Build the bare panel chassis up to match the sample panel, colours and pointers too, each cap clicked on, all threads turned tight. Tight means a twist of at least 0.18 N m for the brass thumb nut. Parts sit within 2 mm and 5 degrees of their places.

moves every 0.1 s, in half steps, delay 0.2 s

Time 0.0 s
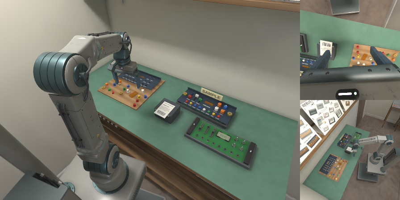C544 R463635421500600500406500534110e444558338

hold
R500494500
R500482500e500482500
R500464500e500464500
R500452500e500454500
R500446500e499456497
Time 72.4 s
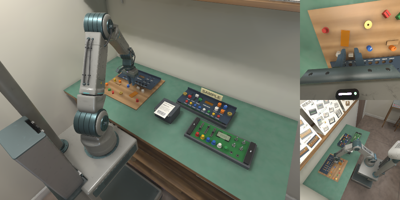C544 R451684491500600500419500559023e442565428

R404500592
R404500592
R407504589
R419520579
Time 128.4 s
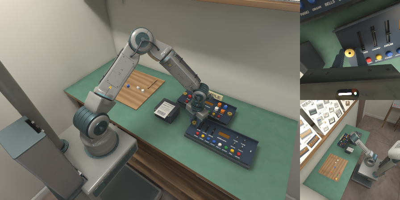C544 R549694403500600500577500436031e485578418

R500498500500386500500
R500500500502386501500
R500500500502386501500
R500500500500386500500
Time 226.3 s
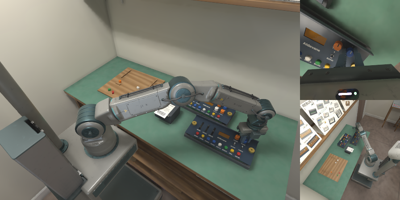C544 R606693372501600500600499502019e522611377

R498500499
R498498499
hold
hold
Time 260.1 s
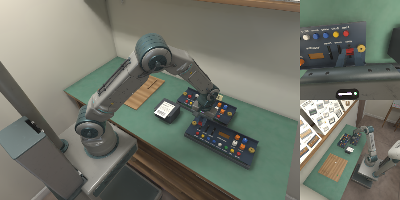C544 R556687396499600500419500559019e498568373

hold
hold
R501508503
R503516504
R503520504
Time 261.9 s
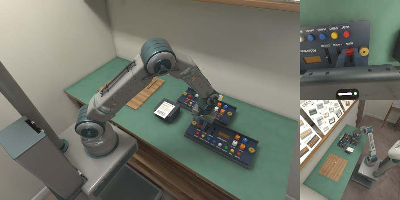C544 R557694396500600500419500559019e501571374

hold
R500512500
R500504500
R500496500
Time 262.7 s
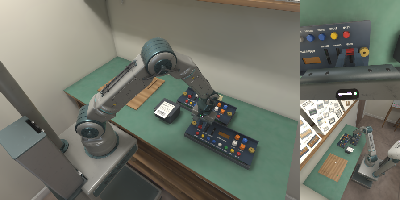C544 R557694396500600500419500559019e501571374

R500496500500500500510
R500498500500500500505
R500500500
hold
hold
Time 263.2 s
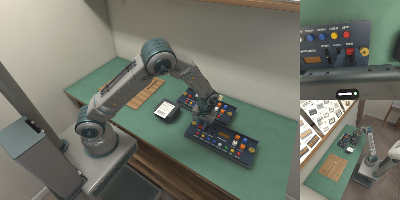C544 R557694396500600500419500559024e501571374

hold
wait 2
R497482501
R493462506500496500500
R475450526500488500500
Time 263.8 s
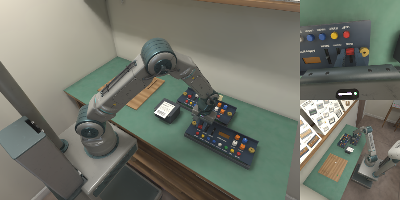C544 R557694396500600500419500559024e501571374

R455454549500480500496
R435470573500470500500
R421488584500464500500
R415498591500462500500
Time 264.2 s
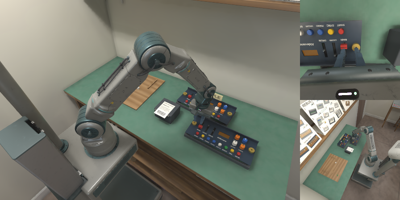C544 R550684404500600500413500550020e493564377

R415500592500462500500
R415500592502462501500e478492534
R415500591502462501500e480494533
R415500591500462500500
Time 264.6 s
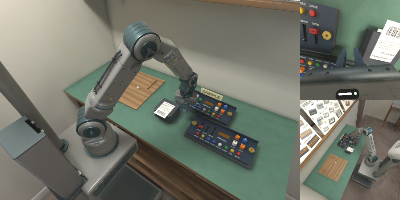C544 R532684423500600500403500524020e487560385

R413500592500460500500
R413500592500460500500
R415500591500462500500
R417500591501462503500
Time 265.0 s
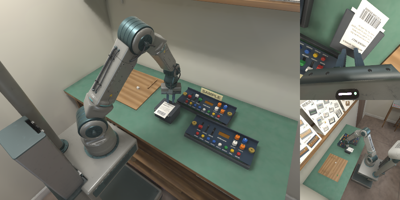C544 R514684442501600500400501495020e482560394

R415500591501462503500
R415500591500462500500
R415500591500462500500
R415500592500462500500
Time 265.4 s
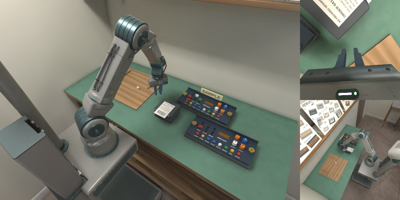C544 R497684462500600500405500467020e478563405

R415500591502462501500
R414500590502460501500
R417504587500462500500
R429520575500468500500
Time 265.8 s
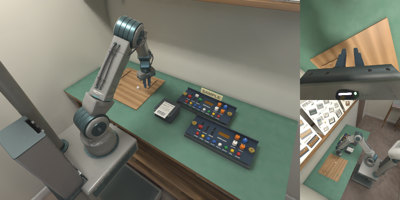C544 R478684481500600500418500442020e474568417

R446538559502476501500
R471544533502486501500e500540538
R490540513e505528522
R497524501e505514509
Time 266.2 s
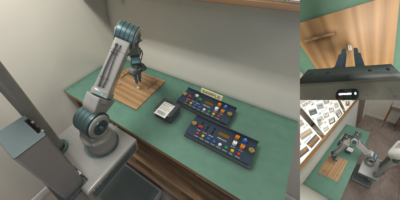C544 R465689496500600500433499426020e471577428

hold
hold
hold
hold
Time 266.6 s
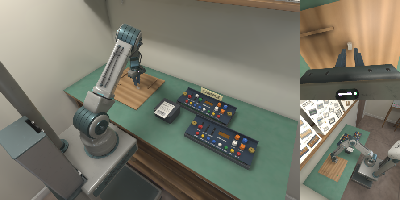C544 R464693497500600500434500425020e472579430

R502520501
R503538499
R501548498
R500540500
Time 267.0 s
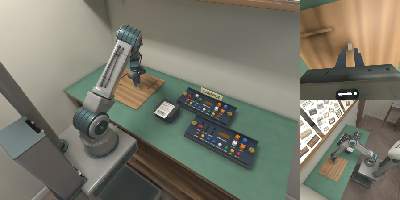C544 R465697497500600500433500425020e472581431

R500524500
hold
hold
R501500498500500500480
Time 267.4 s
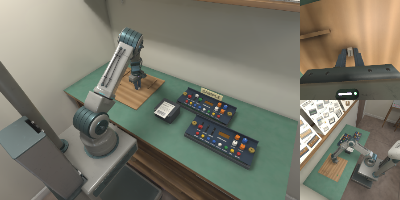C544 R465703497500600500433500425020e472584433

hold
hold
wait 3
R500478500
R500454500
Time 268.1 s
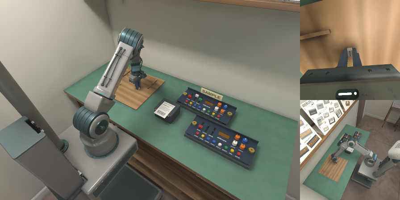C544 R465703497500600500433500425013e472584433

R505422494
R517408483
R547424456
R578458428500498500500
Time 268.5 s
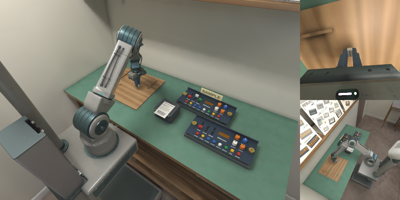C544 R465691496500600500433500425013e472575427

R594484412
R598494409500498500500
R598500409500496500500
R597500411
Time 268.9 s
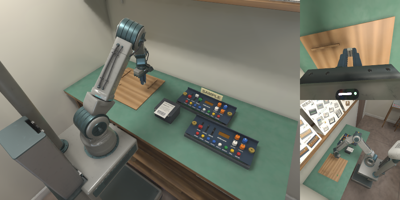C544 R482683481500600500434500425013e479567411

R598500409498498499500
R596500408498498499500e539494432
R596500408500496500500
R598500409
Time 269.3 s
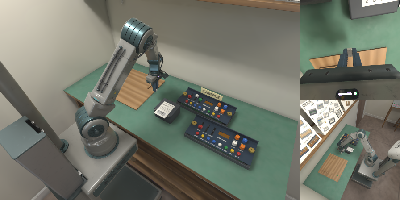C544 R502683461500600500436500423013e486565397

R598500409500498500500
R597500411500498500500
R595500410500498500500
R598500409500498500500
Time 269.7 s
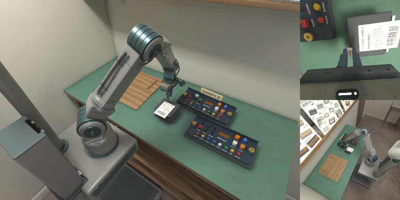C544 R523683442500600500438500422013e493565383

R598502409498496499500
R598500409
R598500409501498498500
R595500410501498498500
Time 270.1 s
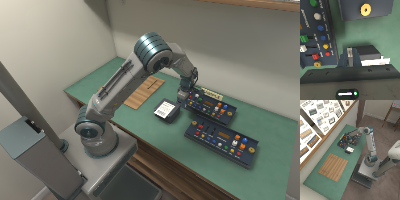C544 R543683422500600500439499420013e500569370

R588504416
R579508426500498500500
R555518449
R531524471
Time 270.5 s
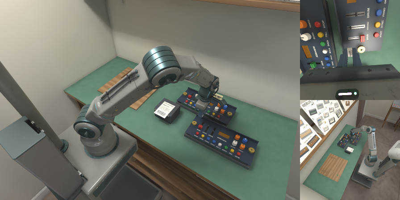C544 R563683404500600500440500420013e505576360

R513518491
hold
hold
hold
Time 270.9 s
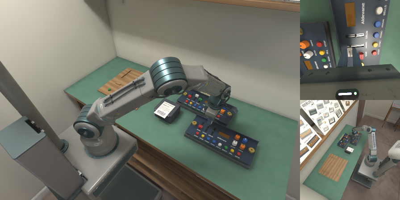C544 R569687398500600500441500419013e508579359

hold
R498508499
R497516496
R498520499
R500518500
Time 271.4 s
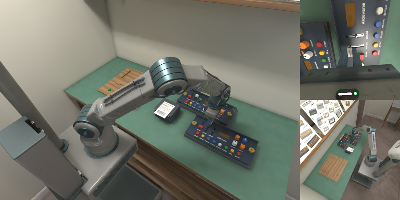C544 R569688398500600500441500419013e508580359

R500514500
R500510500
R500508500
R500506500
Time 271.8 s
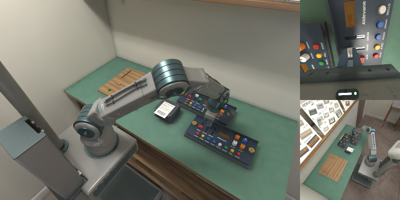C544 R569692398500600500441500419013e510581359

R500504500
hold
hold
hold
